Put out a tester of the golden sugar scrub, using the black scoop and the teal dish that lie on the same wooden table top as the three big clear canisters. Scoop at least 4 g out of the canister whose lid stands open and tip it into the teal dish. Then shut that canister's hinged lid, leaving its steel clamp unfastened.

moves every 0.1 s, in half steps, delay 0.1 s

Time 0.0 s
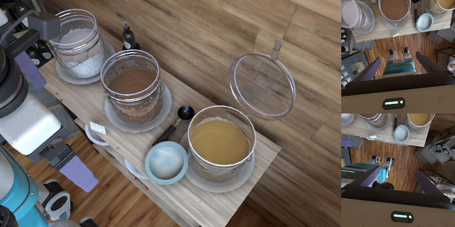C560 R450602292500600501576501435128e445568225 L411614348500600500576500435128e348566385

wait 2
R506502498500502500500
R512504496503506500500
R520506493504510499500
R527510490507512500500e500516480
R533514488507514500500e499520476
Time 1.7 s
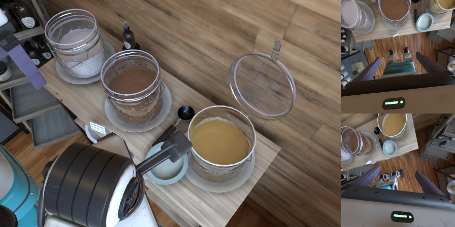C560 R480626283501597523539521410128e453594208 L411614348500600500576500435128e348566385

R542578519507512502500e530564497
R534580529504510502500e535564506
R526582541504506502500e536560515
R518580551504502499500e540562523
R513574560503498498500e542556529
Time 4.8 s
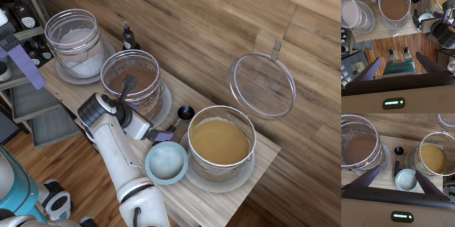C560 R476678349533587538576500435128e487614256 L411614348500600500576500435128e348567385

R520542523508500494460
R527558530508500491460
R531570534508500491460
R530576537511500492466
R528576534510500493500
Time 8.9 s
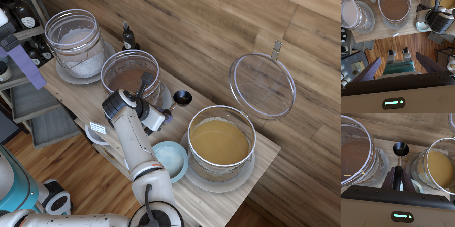C560 R485686361533586538576500435026e488619265 L411614348500600500576500435128e348567385

R512412473487502512500
R523422470484506515500
R538438464483510518500
R552452459482514519500
R564462455481516522500
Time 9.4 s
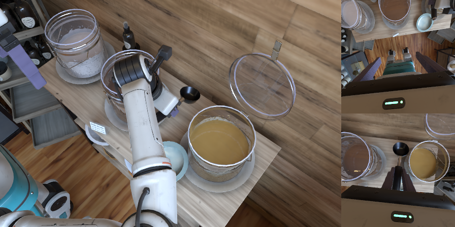C560 R491665352522595524572501431026e486609261 L411614348500600500576500435128e348566385

R569468456480518523500
R571470454478518521500
R571468454480518520500
R563472458483516518500
R554476465484514515500
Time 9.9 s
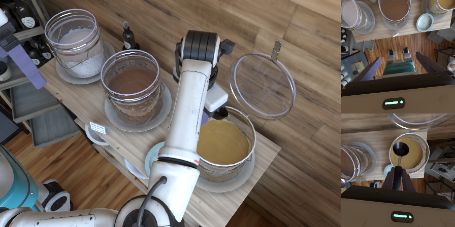C560 R512655338500600502558502419026e486606268 L411614348500600500576500435128e348566385

R539484476487510510500
R524490485492506503500
R511496492496504501500
hold
hold
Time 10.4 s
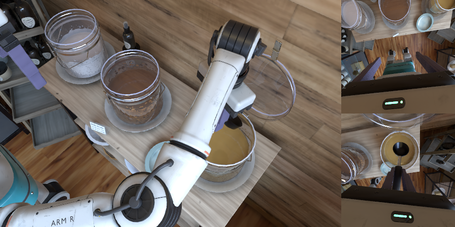C560 R517653334494600496554500416026e485604274 L411614348500600500576500435128e348566385

hold
R502508499498500501500
R502520499498500504500
R501540502498500507500e502508513
R502556503494500509500
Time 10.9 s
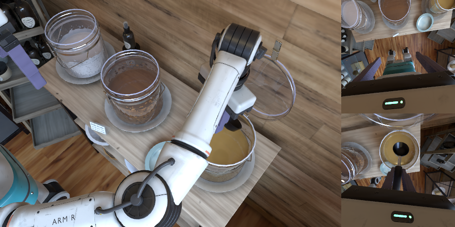C560 R518656334492600495554500416026e485605275 L411614348500600500576500435128e348566385

R505568504493500510500
R508576504494500512500
R508572504494500509500
R509564506495500506500
R510556507496500505500
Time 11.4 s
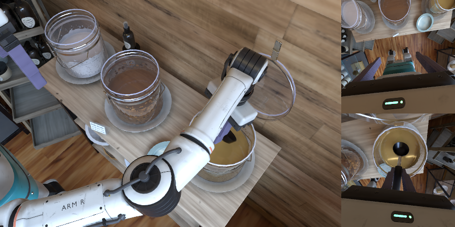C560 R519676335482598488554500416026e485613283 L411614348500600500576500435128e348567385

R510552507498500504500
R510546507498500501500
R510542507498500501500
R510536507
R510532507
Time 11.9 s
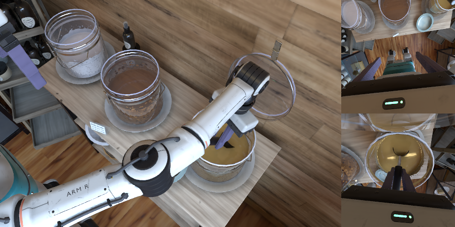C560 R522689337478597487553500416026e482621294 L411614348500600500576500435128e348567385

R513524508500498497500
R508522504499500498500
R504518502
R501514502500500500500e494518509 Le500498500
Re504508492
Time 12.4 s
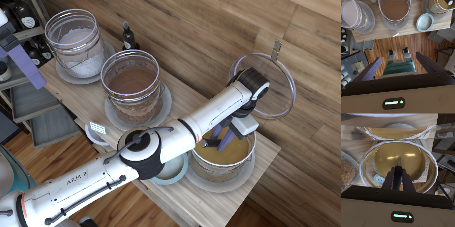C560 R524696339479597486554500416026e478627303 L411614348500600500576500435128e348567385

R502496499502500499500
R503486500502500496500e522498459 Le500498500
R499478498505500494500
R495470496506500491500
R490466493507500490500
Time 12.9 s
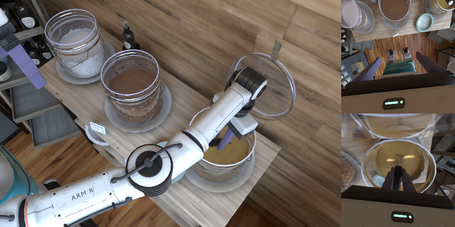C560 R524693338483598489554499416026e482627294 L411614348500600500576500435128e348566385

R487464492512500486500
R486458491514500482500
R482452489516500478500
R476448488516500475500
R475442486516500478500
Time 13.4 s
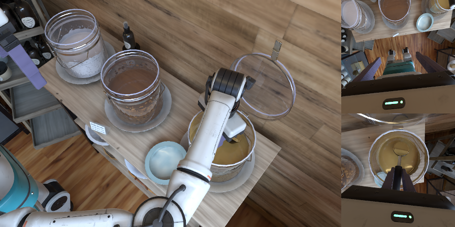C560 R520680335505600503553500415026e488623264 L411614348500600500576500435128e348566385

R475436486514498479500
R472434483512494483500
R467436480510490490500
R462444476508484497500
R457456472508478501500
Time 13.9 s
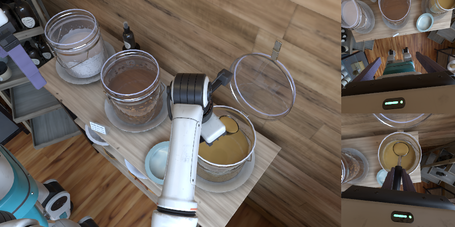C560 R513664331518597515558502418026e487620251 L411614348500600500576500435128e348566385

R454468469508474504500
R457476470505474506500
R469484478502480506500
R482490489502488503500
R491496494
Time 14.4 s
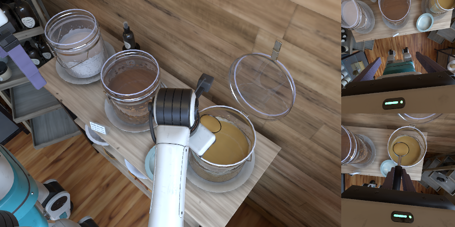C560 R502657324511597523573508432026e484620239 L411614348500600500576500435128e348566385

hold
hold
hold
hold
hold
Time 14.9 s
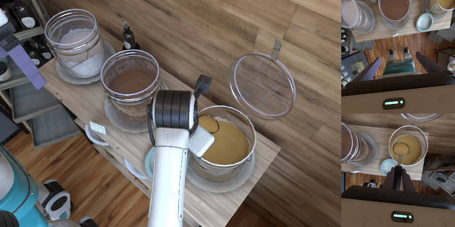C560 R502657323510597523574508433026e483620238 L411614348500600500576500435128e348566385

hold
hold
hold
hold
Re502508503
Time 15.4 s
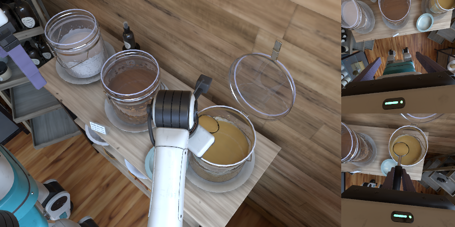C560 R502657323510597523574508433026e483620238 L411614348500600500576500435128e348566385

Re504518509
Re506522511
Re506522511
Re504520515
Re505524514 Le502500499
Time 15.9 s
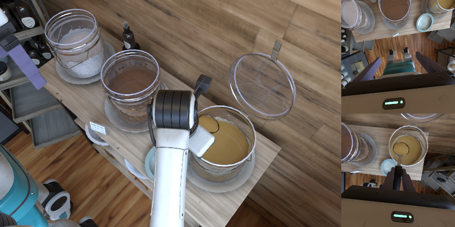C560 R502657323510597523574508433026e484625240 L411614348500600500576500435128e348566385

Re504532519
R497502500e502528513
R486502495500498500500
R470506490500496500500
R452512483501494502500
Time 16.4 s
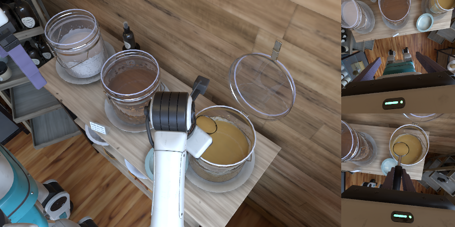C560 R498658322510597524575508434026e484630241 L411614348500600500576500435128e348566385

R435518476501494504500
R427524472503492508500
R430532473505492514500
R448540477507492520500
R468546484508494524500
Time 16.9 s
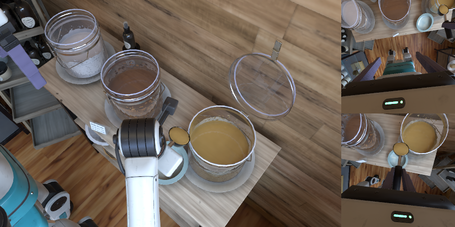C560 R482664316502596527578516439026e480629230 L411614348500600500576500435128e348566385

R486552488508494531500
R499556488511494534500
R506556491512496533500
R506554491511498532500
R504548492510498533500
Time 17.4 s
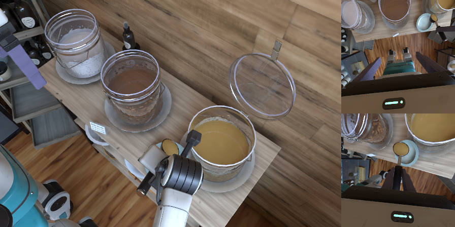C560 R480681313468587537570548447026e473625218 L411614348500600500576500435128e348566385

R504538495507500530500
R502524496504502522500
R500510497502502513500
R500504500500502510500e505520506 Le500502500
R501504504500500510500e504538512
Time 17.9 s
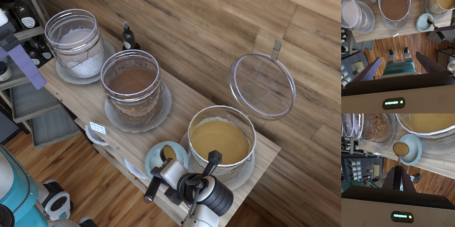C560 R480687312453578541560562449026e474627220 L411614348500600500576500435128e348566385

R501508502502502513500e499546506
R505506496504506519500e496550505
R504502495503508528500
R504502499502510533500
R504502502504510535500
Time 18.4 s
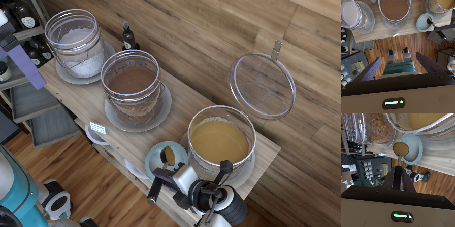C560 R481689311440566545543574448026e474639222 L411614348500600500576500435128e348566385

R504502502505510534500
R504502502505510534500
R504502502504508535500
R507502502502508533500
R507500502503510530500
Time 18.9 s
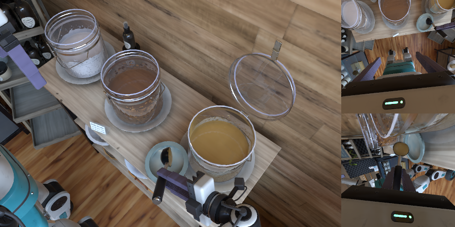C560 R482689312426541553511585449026e474651228 L411614348500600500576500435128e348566385

R504500502503512530500
R503498500502512529500
R501496502500512527500
R501496502500512527500
R501496502500512527500
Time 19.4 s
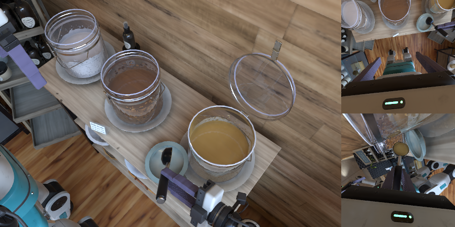C560 R484689312424517563478585451026e472659232 L411614348500600500576500435128e348566385

R502496503500514527500
R502496503502514526500
R503496500502512526500
R503496500499512526500
R504496502499512526500
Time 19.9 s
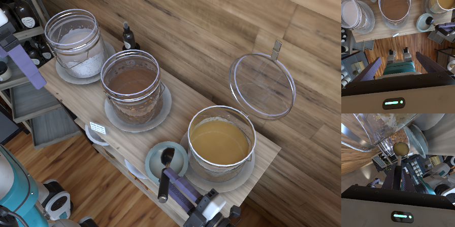C560 R484688313430500572454577455026e470662231 L411614348500600500576500435128e348566385

R504496502502512526500
R504498502502512526500
R503498500501512522500
R501498502499508516500
R500496500500504510500
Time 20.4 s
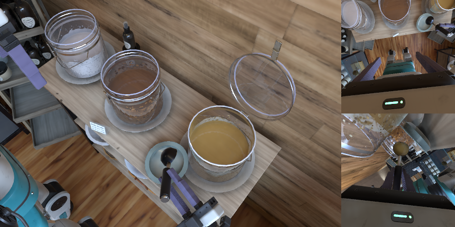C560 R485688313441485579433564462026e466665228 L411614348500600500576500435128e348566385

R501468502502502506500e502478483
R501422502e507446462
R499394498500500500500
R497388500
R500476500
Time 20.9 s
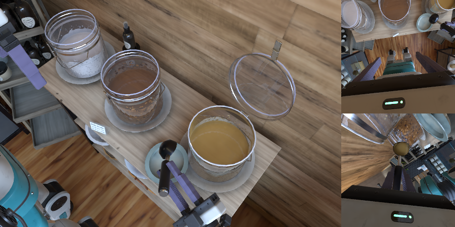C560 R486670313443483580430562463026e467655220 L411614348500600500576500435128e348566385

R503612498
R502620499
R498504504
R497414502e514430462
R496388501e515408456
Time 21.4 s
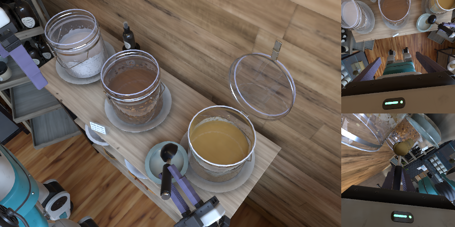C560 R486673313443482580430562464026e467656221 L411614348500600500576500435128e348566385

R499464498
R505600496
R502640499
R496560505501500502500
R495490504
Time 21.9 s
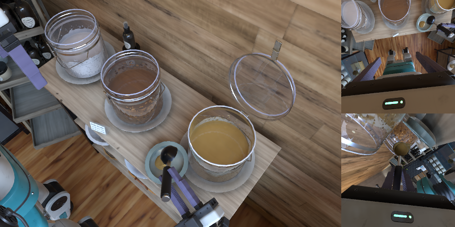C560 R486685313443481580430561464026e466663226 L411614348500600500576500435128e348566385

hold
hold
hold
hold
R500498500
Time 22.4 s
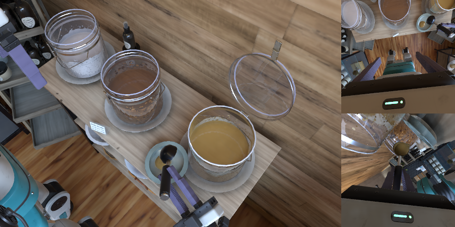C560 R485682313443483580430562463026e466662224 L411614348500600500576500435128e348566385

hold
hold
hold
hold
hold
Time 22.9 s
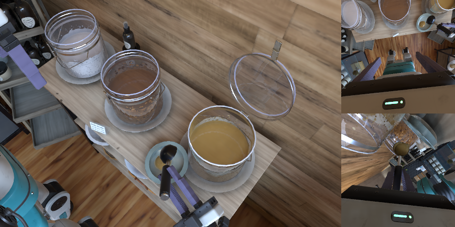C560 R486682313443483580430562463026e466662225 L411614348500600500576500435128e348566385

hold
hold
hold
hold
hold
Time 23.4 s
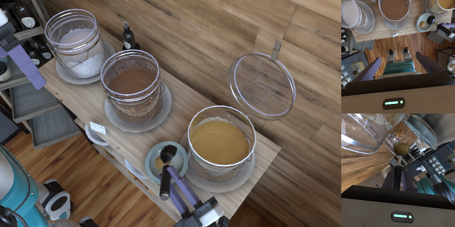C560 R486682313443483580430562463026e466662225 L411614348500600500576500435128e348566385

hold
hold
R500500500500498497500
R499500498500496493500
R499502498501492484500
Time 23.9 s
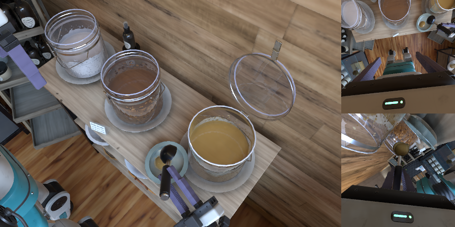C560 R485682313441484579432563462026e466662225 L411614348500600500576500435128e348566385

R497504500500486477500
R496506498500484473500
R498506497500482470500
R498506497500482467500
R499508498500482467500
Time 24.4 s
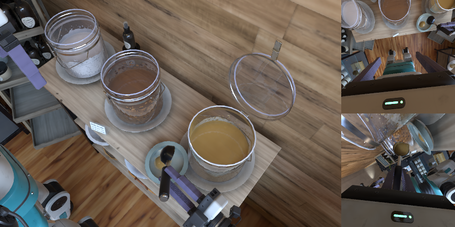C560 R485684312429499570455577455026e470661230 L411614348500600500576500435128e348566385

R498508497502482469500
R498506497502482469500
R500508497500482467500
R500508497500482467500
R498508497502484466500
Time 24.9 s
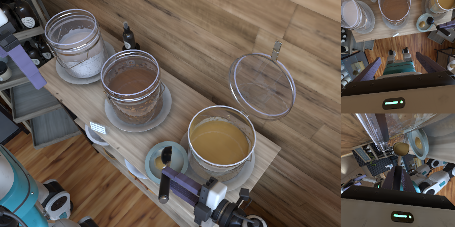C560 R485686312421523556490586450026e474658235 L411614348500600500576500435128e348566385

R496508498504486465500
R494508499505488466500
R492508499505488466500e494492482
R492510499505490466500e485514484
R493510500505490466500e482528489
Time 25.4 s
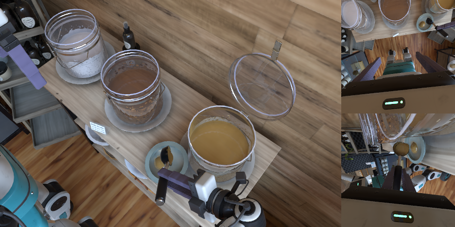C560 R483689311426548548525585454026e475654232 L411614348500600500576500435128e348566385

R493508500505490466500e480536497
R493506500505488466500e478540501
R494508502506490465500e478544507
R496510508505492466500e477546512
R495512524502496466500e485522504
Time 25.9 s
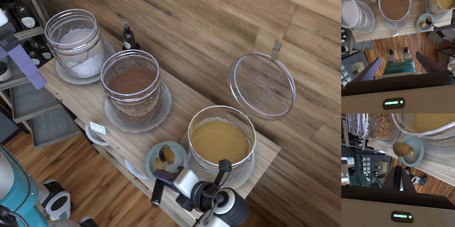C560 R481691312442569544557573461026e469664231 L411614348500600500576500435128e348567385

R496516541502500466500e494498489
R494520559503508468500e498500494
R494522575504512469500
R495522584506514468500
R496522588505516466500
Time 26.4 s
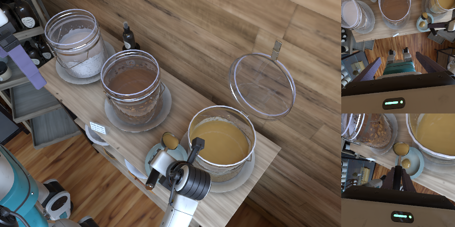C560 R480697327470583548575551458026e467667232 L411614348500600500576500435128e348567385

R496522588505518466500
R496522588506518468500e495534554
R500522583504516469500e491536562
R506524578503516468500e491532564
R513528570500514467500e490530563
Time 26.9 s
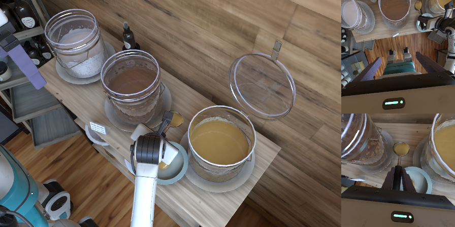C560 R480704352509585552580525446026e466677249 L411614348500600500576500435128e348566385

R520532563499514468500
R525534554498514471500
R524536545500512473500
R520536533499510478500e493510530
R513534520498506487500e503500518
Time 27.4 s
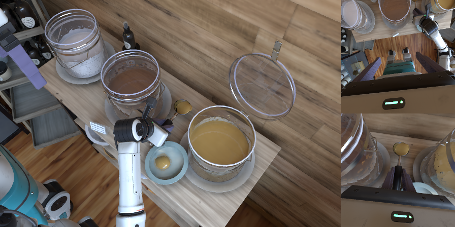C560 R485712366535580549577505437026e463682260 L411614348500600500576500435128e348566385

R507530510500502493500e502498506
R504524502e498502497
R502518499e496502498
R500512500499500498511e497500500
hold
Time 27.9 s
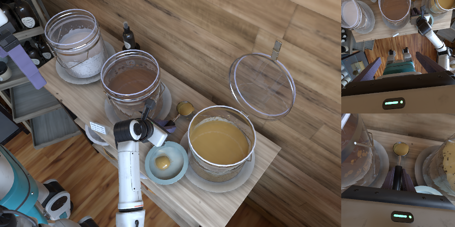C560 R487719368540579547576500435026e463682262 L411614348500600500576500435128e348566385

hold
R499500498
hold
hold
hold
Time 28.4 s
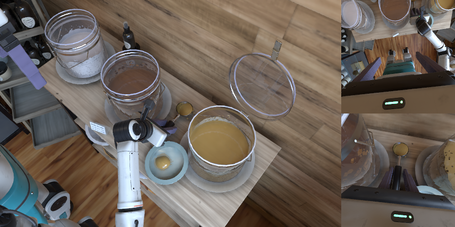C560 R487719368540579547576500435037e463682262 L411614348500600500576500435128e348566385

hold
hold
hold
hold
hold
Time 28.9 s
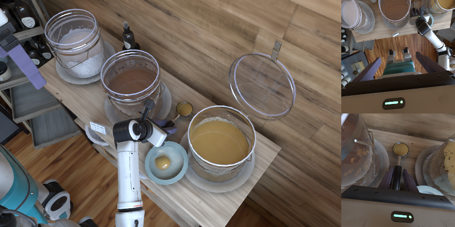C560 R487719367540579547576500435037e463682262 L411614348500600500576500435128e348566385

R499492498
R496480495
R494464492
R492448489498502501500
R491430484
